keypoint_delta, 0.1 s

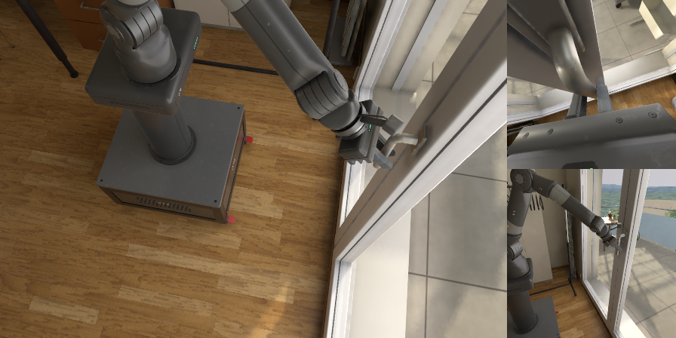R 246 731 338, 66 72 -21, -31 0 -95, 18. Camera 1742, -2 92 40, 100 3 0

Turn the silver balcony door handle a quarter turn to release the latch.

R500500501494499477505498511
